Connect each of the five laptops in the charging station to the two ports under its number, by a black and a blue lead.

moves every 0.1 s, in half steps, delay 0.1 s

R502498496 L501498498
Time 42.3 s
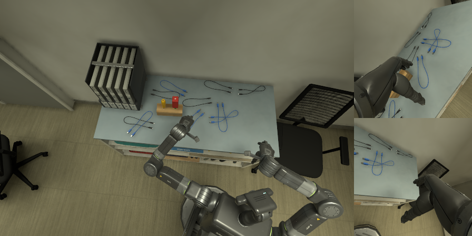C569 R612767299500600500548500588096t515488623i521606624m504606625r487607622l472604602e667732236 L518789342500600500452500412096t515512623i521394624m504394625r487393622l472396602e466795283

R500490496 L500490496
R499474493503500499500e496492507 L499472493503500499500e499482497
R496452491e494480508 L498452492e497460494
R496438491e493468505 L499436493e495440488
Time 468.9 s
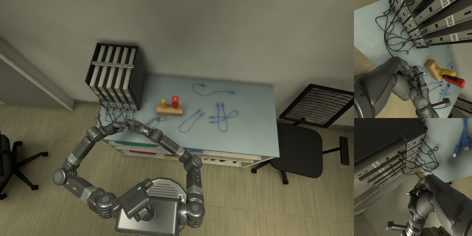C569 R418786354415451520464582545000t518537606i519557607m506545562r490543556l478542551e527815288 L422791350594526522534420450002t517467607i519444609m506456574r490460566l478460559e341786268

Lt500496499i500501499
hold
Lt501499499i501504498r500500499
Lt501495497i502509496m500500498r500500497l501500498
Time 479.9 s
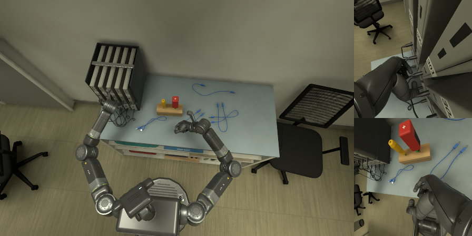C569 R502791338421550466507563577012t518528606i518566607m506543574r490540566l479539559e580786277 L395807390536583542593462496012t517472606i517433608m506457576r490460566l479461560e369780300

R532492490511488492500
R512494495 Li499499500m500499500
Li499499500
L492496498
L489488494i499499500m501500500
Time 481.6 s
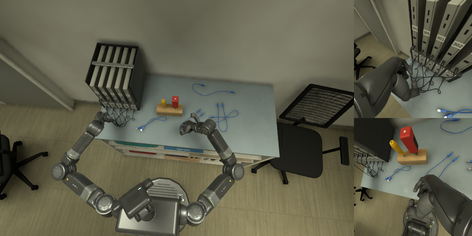C569 R505790337423553465506560579012t518528606i518566607m506543574r490540566l479539559e582785276 L392792361542588524566489425012t517472606i517434608m507456574r490460566l479461560e342776273

L526464489508570520500
L526464489509570521500
L527464487509568521500e499486502
L527464487511568522500
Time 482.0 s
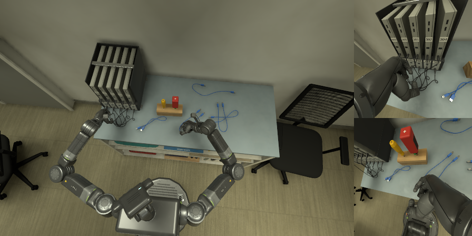C569 R505790337423553465506560579012t518528606i518566607m506543574r490540566l479539559e582785276 L397786359537592510527500404012t517472606i517434608m507456574r490460566l479461560e341775272

L527464487513568523500
L528464486516568522500
L529464484517566523500
L529464484522564523500
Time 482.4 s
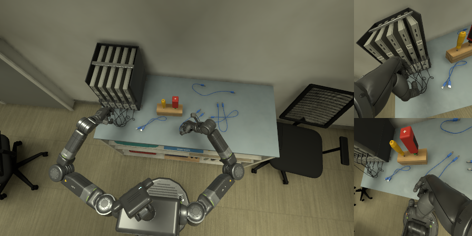C569 R505790337423553465506560579012t518528606i518566607m506543574r490540566l479539559e582785276 L401781356528596504488508401012t517472606i517434608m507456574r490460566l479461560e342773274

L527464483524564522500
L528464481529562522500
L528464481532562521500
L528466481534560521500
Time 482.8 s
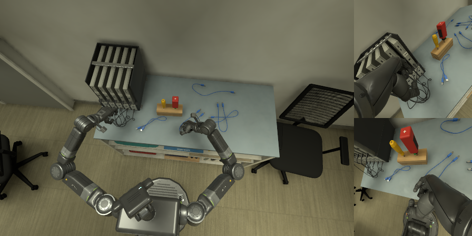C569 R505790337423553465506560579012t518528606i518566607m506543574r490540566l479539559e582785276 L406774353515598514442520421012t517472606i517434608m507456574r490460566l479461560e344773277

L526466480537558520500
L526466477542556518500
L526466477543554516500e495500493
Re504492497 L523470478546552516500
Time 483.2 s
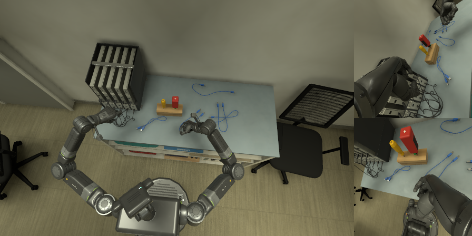C569 R505790337423553465506560579012t518528606i518566607m506543574r490540566l479539559e582785276 L411767351512593534415528454012t517472606i517434608m507456574r490460566l479461560e344773277

L522470480548550512500
R501498498 L522470480551550511500
L522472480552550509500
L522472480553550508500
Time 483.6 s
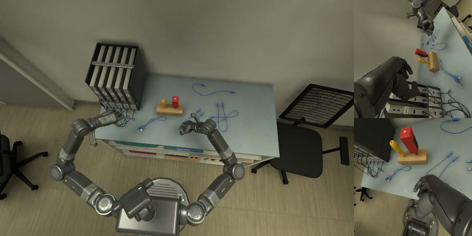C569 R505790337423553465506560579012t518528606i518566607m506543574r490540566l479539559e582784275 L415762348519582555405529489012t517472606i517434608m507456574r490460566l479461560e342775274

L521472482553548508500
L518472483553548508500
L520472484553548508500
L519472485553548508500
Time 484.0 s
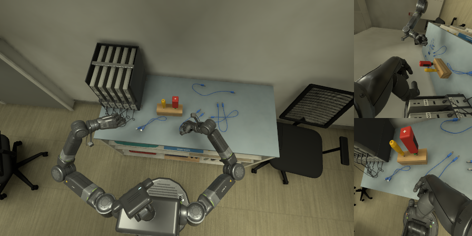C569 R505790337423553465506560579012t518528606i518566607m506543574r490540566l479539559e582784275 L420756345538558572408520533012t517472606i517434608m507456574r490460566l479461560e343779275

L519474485551546507500
L516478488544540507500
L512484490531528505500
L507488495519516503500
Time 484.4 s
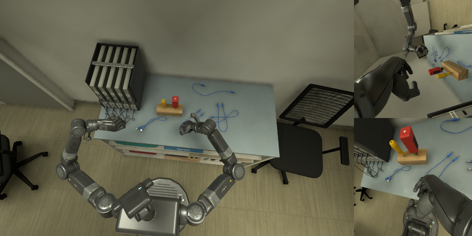C569 R505790337423553465506560579012t518528606i518566607m506543574r490540566l479539559e582784276 L423751344554540574418504558012t517472606i517434608m507456574r490460566l479461560e346782279

hold
hold
hold
B500504500
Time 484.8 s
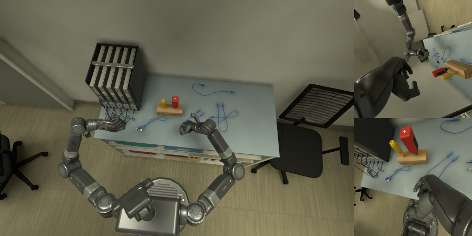C569 R505790337423553465506560579012t518528606i518566607m506543574r490540566l479539559e582784275 L424750343558536573421500562012t517472606i517434608m507456574r490460566l479461560e347782280

B501515499
B502530498
B503544497
B503552497
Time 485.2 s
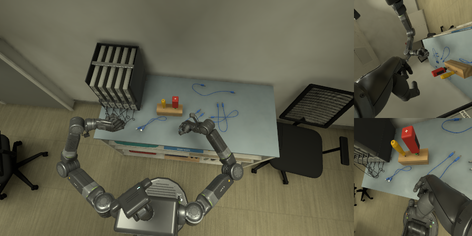C569 R496790338422553466506560579012t518528606i518566607m506543574r490540566l479539559e572784277 L415750345558537573422499562012t517472606i517434608m507456574r490460566l479461560e337783282

B503552497
B503546497
L510496494 B502533497
B501517498
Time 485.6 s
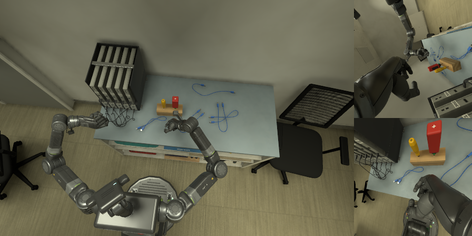C569 R477790341423554466507560579012t518528606i518566607m506543574r490540566l479539559e554784278 L396751348558536573422501563012t517472606i517434608m507456574r490460566l479461560e319782286

hold
hold
hold
hold
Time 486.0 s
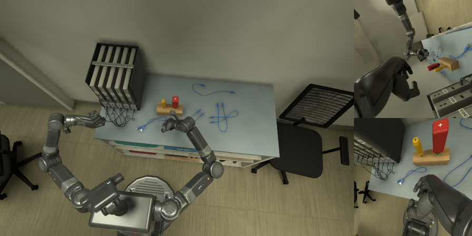C569 R477790341422553466507560579012t518528606i518566607m506543574r490540566l479539559e553784278 L397750348558537572422500563012t517472606i517434608m507456574r490460566l479461560e318782286

hold
hold
hold
hold
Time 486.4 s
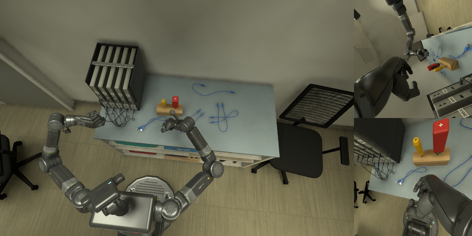C569 R476790341422553466507560579012t518528606i518566607m506543574r490540566l479539559e553784279 L395750349559536572422500563012t517472606i517434608m507456574r490460566l479461560e317783286

hold
hold
hold
R483512507510492494500
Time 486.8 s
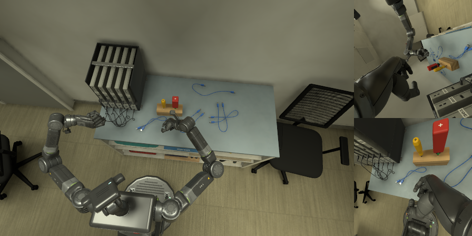C569 R476790341423554466507560580012t518528606i518566607m506543574r490540566l479539559e553784278 L395750349558536572422500563012t517472606i517434608m507456574r490460566l479461560e317783286

R463528514520482488500
R435548524531470480500
R419560534538462475500
R408568537545456472500
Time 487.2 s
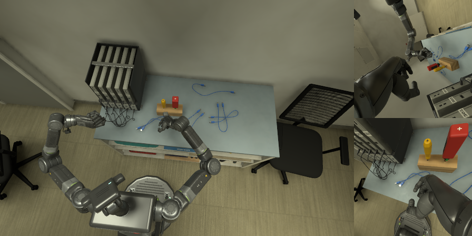C569 R466799346435567464498545589012t518528606i518566607m506543574r490540566l479539559e546787285 L395750349558536572422500563012t517472606i517434608m507456574r490460566l479461560e317783286

R406570536547454471500
R407572534547454471500
R407572534547456471500
R410572533546458473500e428512537
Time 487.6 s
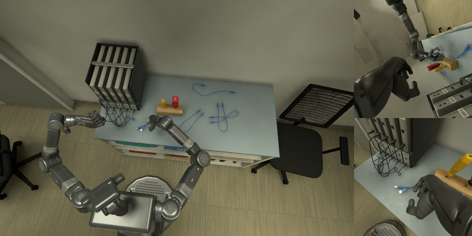C569 R449814353460587472476520595012t518528606i518566607m506543574r490540566l479539559e532790294 L395750349558536572422500563012t517472606i517434608m507456574r490460566l479461560e317782286

R412570533544458473500e430510533
R427558527537464477500
R447542519530474482500
R472520510518486492500
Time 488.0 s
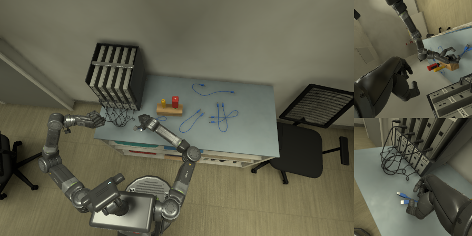C569 R435826359480597487455502589012t518528606i518566607m506543574r490540566l479539559e520792299 L395751349558536572422500563012t517472606i517434608m507456574r490460566l479461560e317783286

R490508502
hold
hold
hold
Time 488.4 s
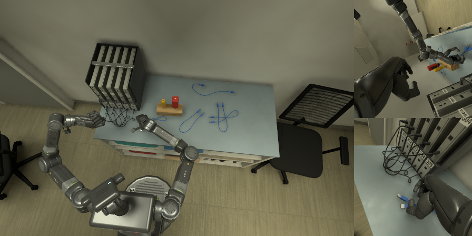C569 R434827360482598490453500588012t518528606i518566607m506543574r490540566l479539559e519792299 L395750349559536572422500563012t517472606i517434608m507456574r490460566l479461560e317783286

R496512498495502509500
R490528497490502519500
R488544496486502526500
R487546495489502526500
R489542494492502519500
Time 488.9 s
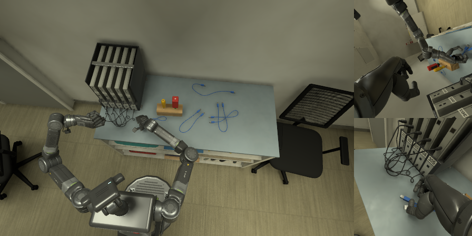C569 R431833359470594484454500589012t518528606i518566607m506543574r490540566l479539559e519799297 L395751349559536572422500563012t517472606i517434608m507456574r490460566l479461560e317783286

R491534495494500511500
R494526494
R496520495
R497512496
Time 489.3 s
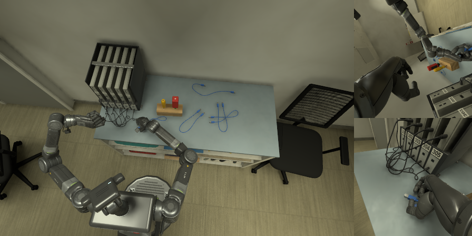C569 R429840359464591481454500589012t518528606i518566607m506543574r490540566l479539559e518803295 L395750349559536572422500563012t517472606i517434608m507456574r490460566l479461560e317783286

hold
Rt499499501
hold
hold
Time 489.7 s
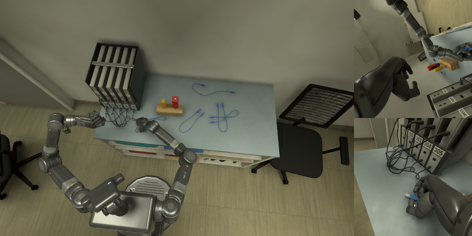C569 R429840359464591481454500589011t518529606i518566607m506543574r490540566l479539559e518804295 L395750349558536572422500563012t517472606i517434608m507456574r490460566l479461560e317783286

hold
Rt498498501
hold
Rt499502501i500498500 Lt500503500i500497499
R505504496t499504501i500496501 Lt500504500i500496499
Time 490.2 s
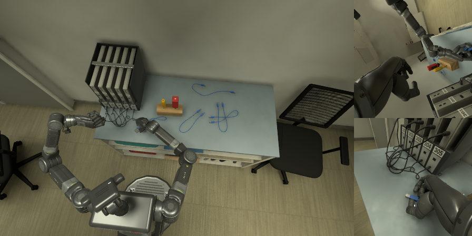C569 R429840359464591481454500589011t518528606i518566607m506543574r490540566l479539559e518804295 L395751349559536572422500563013t517473606i517434608m507456574r490460566l479461560e317783286

R505506496i500496501 Li500496500
R505508496t499503500i500495500
R505510496i501494499
R505510496i501494500
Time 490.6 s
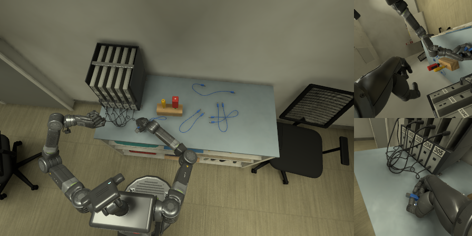C569 R429840358464591481454500589004t519533606i518562608m506543574r490540566l479539559e518804295 L395750348559536572422500563018t517476606i517430608m507456574r490460566l479461560e318783286

R505510496t498501501i500495500
R505510496t498499501i500499500
R506512494t499501499i501496497m500500499r500500499l500500499
Rt499506497i502492495m500500497r500500497l500500497
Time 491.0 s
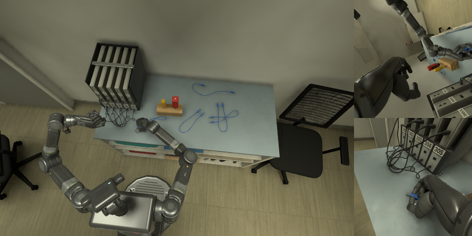C569 R429841358464591481454500589001t520535605i518558608m506543574r490540566l479539559e518804295 L395750349559536572422500563018t517476606i517430608m507456574r490460566l479461560e318783286

Rt499509496i502489493m500500497l501500497
Ri502490494m500500497r500500497
Rt499510496i502488494m500500497r500500497l501501497
R505506496m500500497
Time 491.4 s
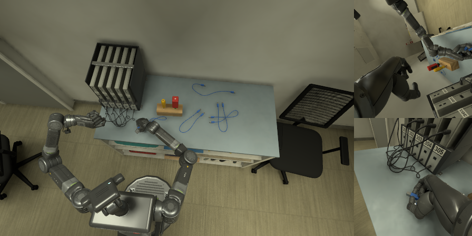C569 R429841358464591481454500589000t520535604i519558607m506543570r490540563l479539556e518804295 L395750349559536572422500563018t517476606i517430608m507456574r490460566l479461560e318783286

R505498496m500500497r500500497
R505480496m500500497r500500497l500500498
R502454496501500503500
R499418493501500514500t499509496i502490494m500500497r500501497l500500498e519474503
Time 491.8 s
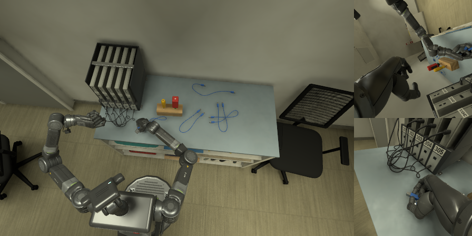C569 R429838358464591481454500589000t519535605i518557608m506543566r490540559l479540553e519803295 L395751349559536572422500563018t517476606i517430608m507456574r490460566l479461560e318783286

R499392486500500525500t499505498i501493496m500500497l500501498
R500376479498500533500t500504499i501494497
R496370478495500538500m500501498r499501499l500501499
R494368477496500541500t500506497i501493496l500501499
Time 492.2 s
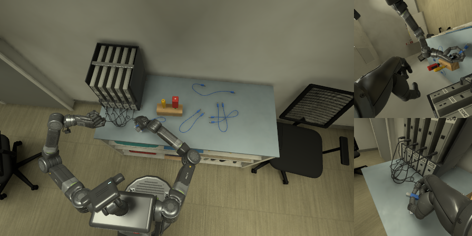C569 R428819355449584481455493589000t518535606i518557608m506543563r491541557l479541551e524799294 L395750348559536572422500563018t517476606i517430608m507456574r490460566l479461560e317782286

R494370477495500543500t500505498i501494497m500502499r499502499
R494370477495498543500m500501500l500501500e513492498
R494370477495498543500i501495497
R496370478496498541500
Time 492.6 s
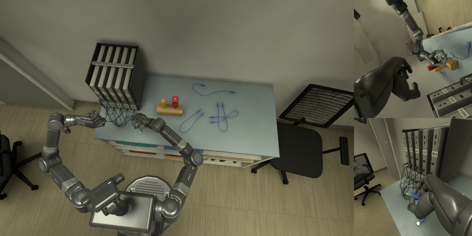C569 R426790350426564478458483589001t518535606i518557608m506545562r490543556l478542551e527798294 L395750349559536572422500563018t517476606i517430608m507456574r490460566l479461560e317783286

R500372479496500541500
R500372482495500543500
R503374486496500546500
R507378488496500546500
